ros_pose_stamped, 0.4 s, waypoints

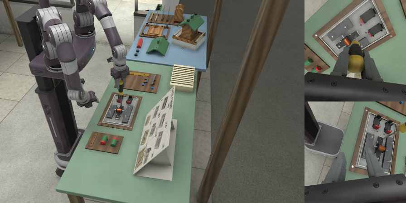R 242 -237 147, 5 62 -78, 86 37 35, 42. L 366 -108 191, -2 0 -100, 71 70 -1, 29. Base. Camera 701 -1195 1074, -10 74 -66, 98 17 5
right_pose: {position: {x: 0.2415, y: -0.2367, z: 0.1472}, orientation: {x: -0.474, y: -0.816, z: -0.300, w: 0.142}}
right_gripper: {position: 0.0425}
left_pose: {position: {x: 0.3664, y: -0.1080, z: 0.1911}, orientation: {x: -0.385, y: -0.923, z: 0.001, w: 0.008}}
left_gripper: {position: 0.0287}
base: {forward: 0.0000, left: 0.0000, turn_left: 0.000}

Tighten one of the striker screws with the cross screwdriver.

right_pose: {position: {x: 0.2414, y: -0.2366, z: 0.1473}, orientation: {x: -0.474, y: -0.816, z: -0.300, w: 0.142}}
left_pose: {position: {x: 0.3670, y: -0.1087, z: 0.1892}, orientation: {x: -0.723, y: -0.691, z: 0.002, w: 0.015}}
left_gripper: {position: 0.0227}
base: {forward: 0.0000, left: 0.0001, turn_left: 0.000}
